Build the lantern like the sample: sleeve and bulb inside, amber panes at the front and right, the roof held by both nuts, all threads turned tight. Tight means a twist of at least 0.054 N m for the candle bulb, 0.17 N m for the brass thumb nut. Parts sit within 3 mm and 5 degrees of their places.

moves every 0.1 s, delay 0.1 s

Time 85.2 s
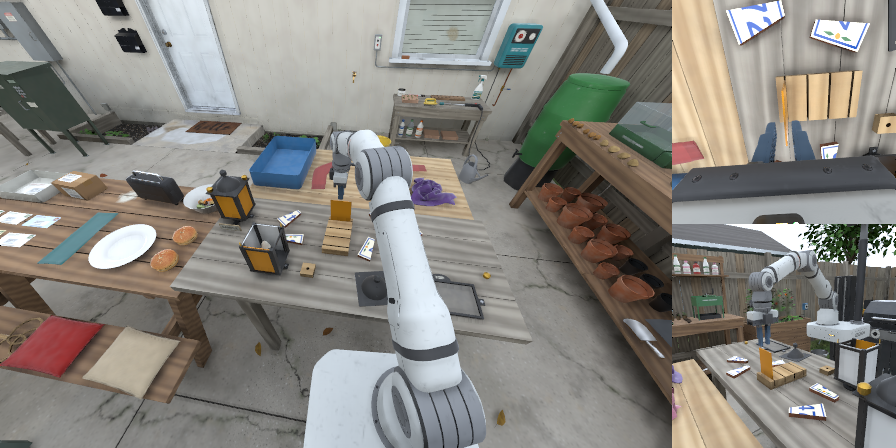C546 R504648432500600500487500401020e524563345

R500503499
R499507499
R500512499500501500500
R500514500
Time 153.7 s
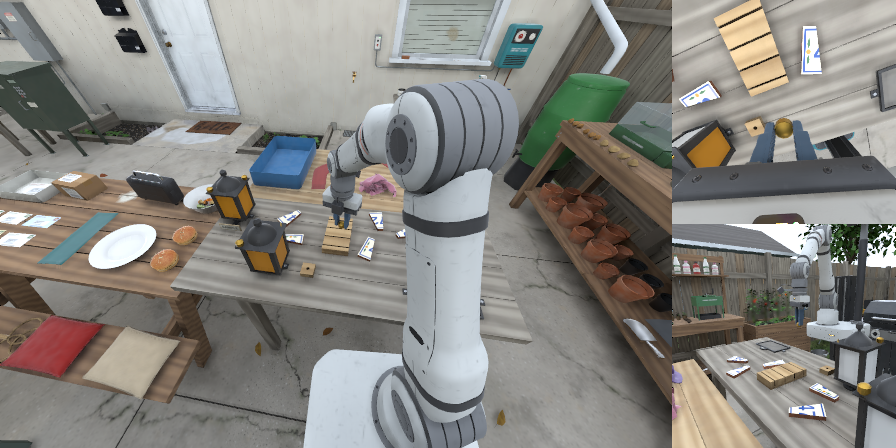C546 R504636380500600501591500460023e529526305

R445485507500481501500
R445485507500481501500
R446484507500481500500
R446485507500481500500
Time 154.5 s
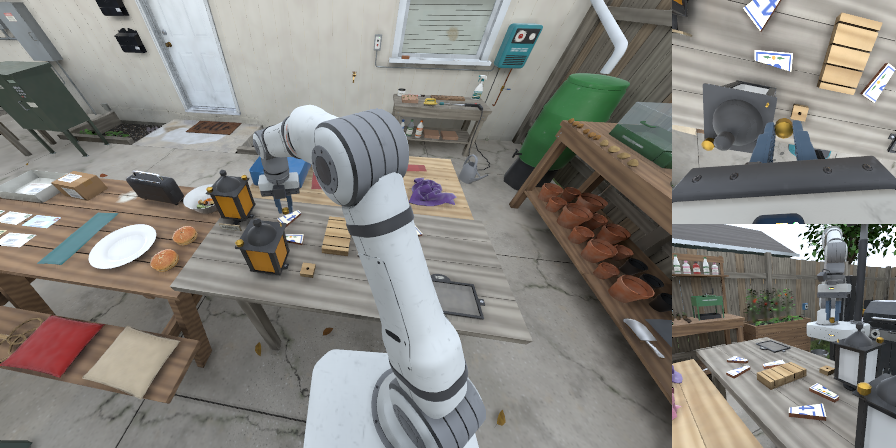C546 R458626385500600500599500514023e508536312

R487529502500495501500
R496520501
R500509500
hold
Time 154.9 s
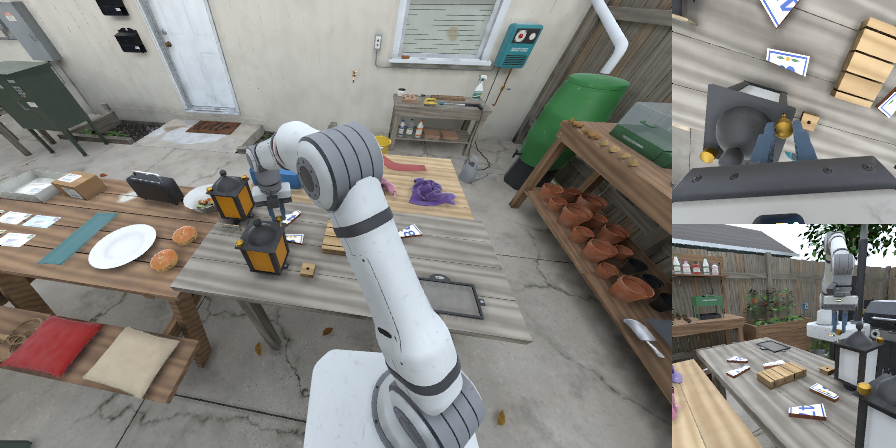C546 R451637386499600500597501524023e502541316

hold
R500500500
R500502500
R500504501501500500500
R500505501
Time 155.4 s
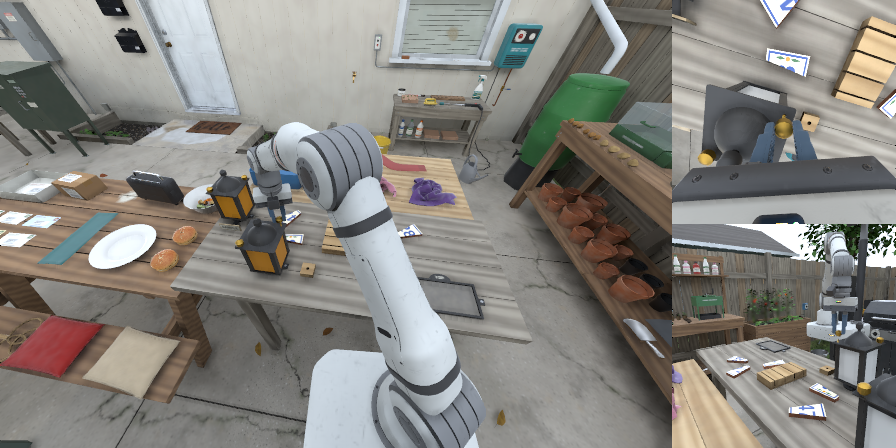C546 R451638386499600500597501523023e502542317

R500505501
R500506500
R500506500
R500505500
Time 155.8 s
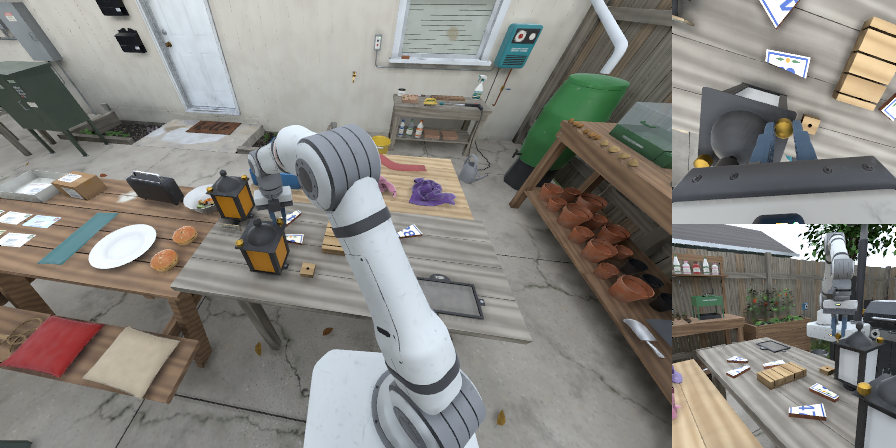C546 R451640386499600501597500523023e502542317

R500505500
R500505500
R500506500
R500505499
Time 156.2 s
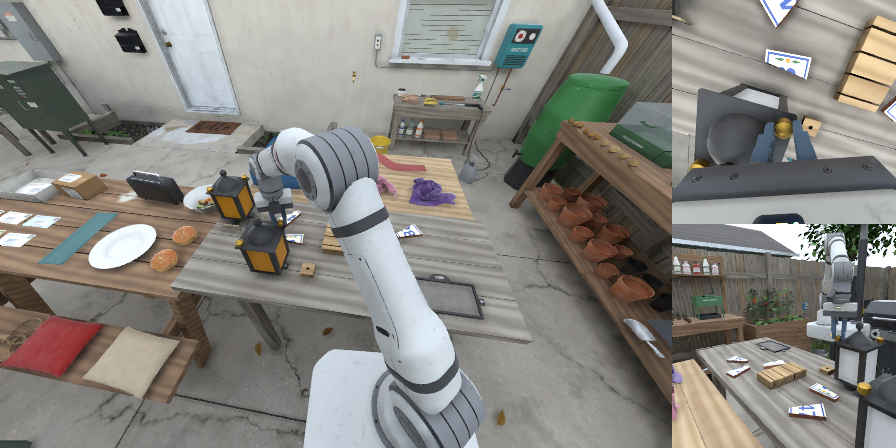C546 R451642386499600501597501523023e501543318

R500505499
R500500500
hold
hold
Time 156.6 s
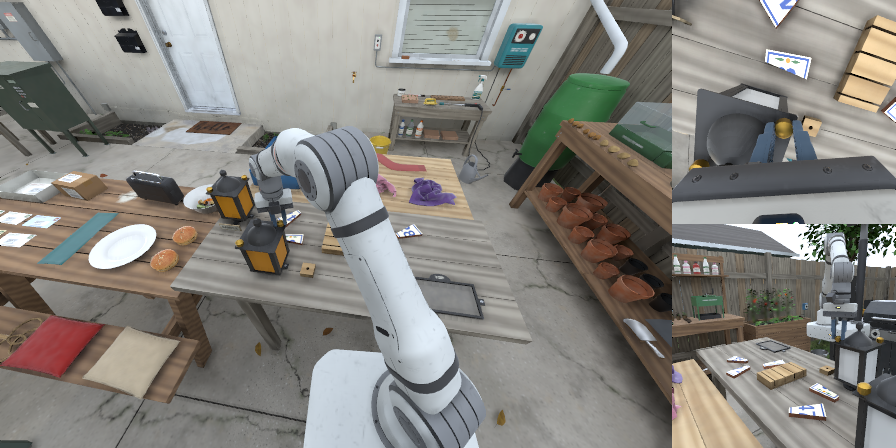C546 R451642386499600501597501523023e501543318

hold
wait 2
R500500499500522501500
R500500499500544501500
R500500499500554501500
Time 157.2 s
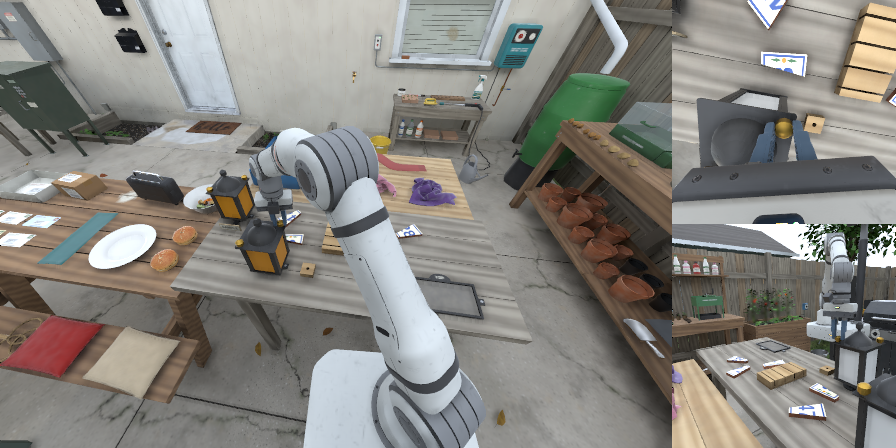C546 R451642386499600501599501512023e501543318

R500500499500555501500
R500500499500556501500
R500500500499556501500
R500500500499556501500
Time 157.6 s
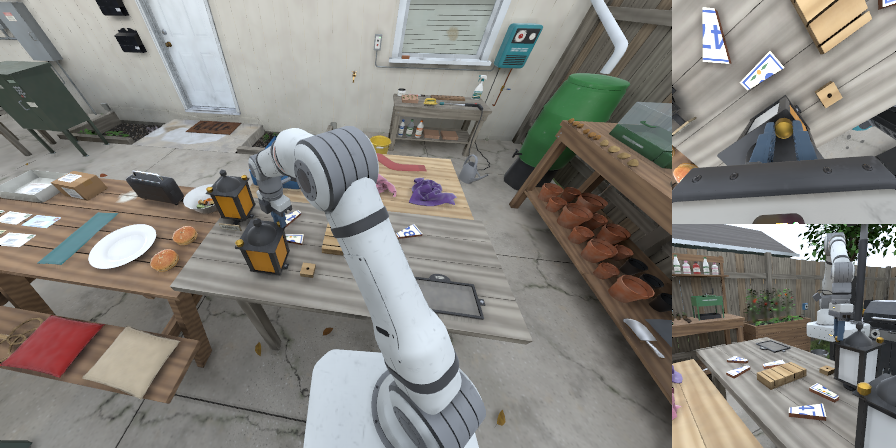C546 R450643386499600502572502430023e501543318

R500500500500556501500
R500500500500555501500
R500500500500555501500
R500500500500556501500
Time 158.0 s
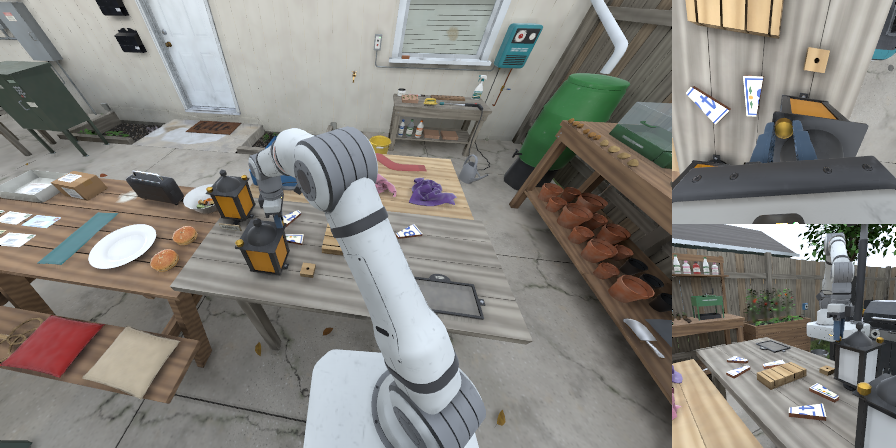C546 R450643387499600501499501400023e501544318

R500500500500556501500
R500500500500555501500
R500500500500555501500
R501500500500556501500
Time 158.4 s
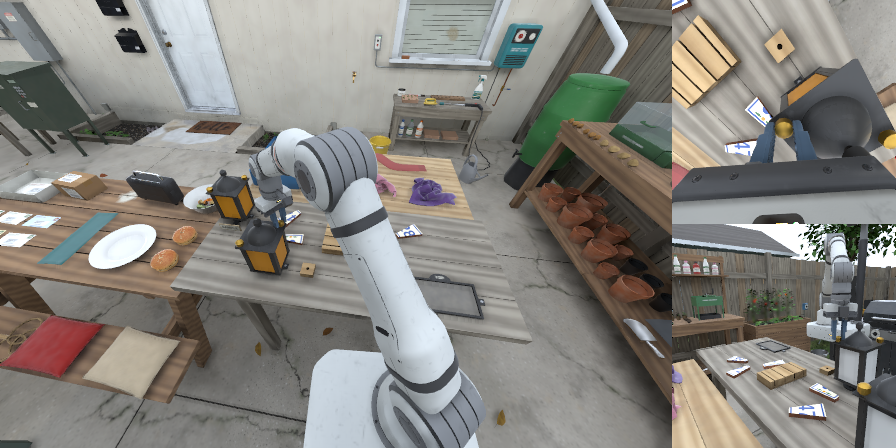C546 R450643387499600501435500424023e501544318

R501500500500556501500
R501500500500556501500
R501500500500556501500
R501500500500555501500
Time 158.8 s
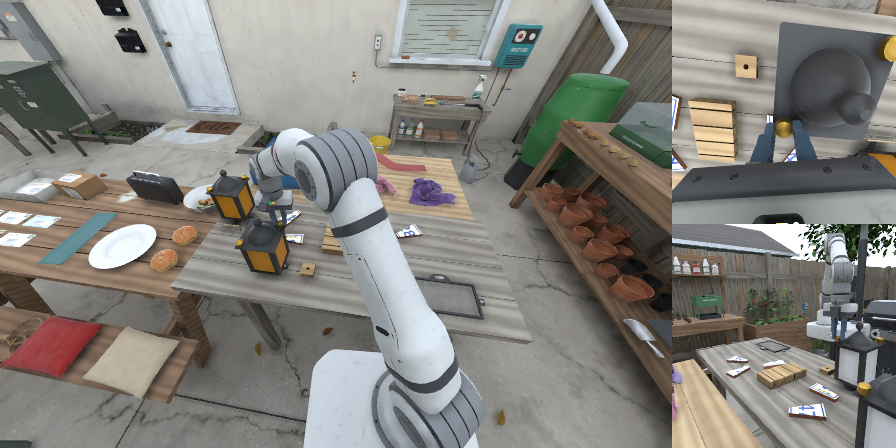C546 R451643387500600501400500495023e501544319

R501500499500555502500
R501500499500556502500
R501500499500556501500
R501500499500556501500
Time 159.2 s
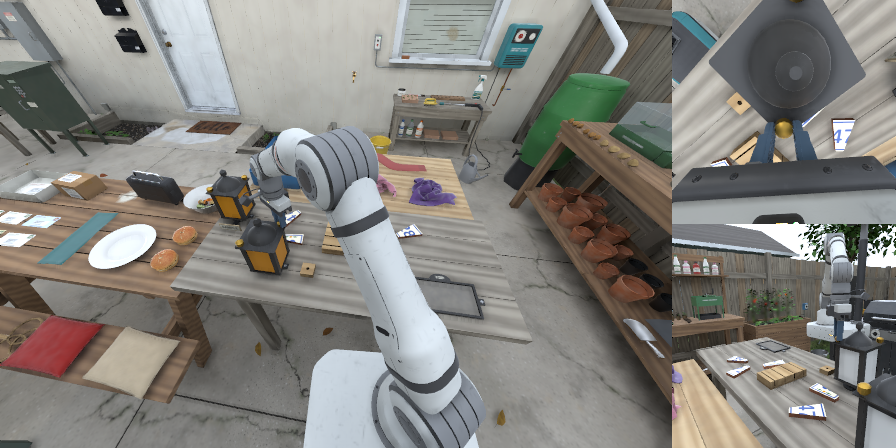C546 R451643387499600501427498569023e501543318

R501500499500555501500
R501500499500555501500
R501500499500556501500
R500500499500556501500
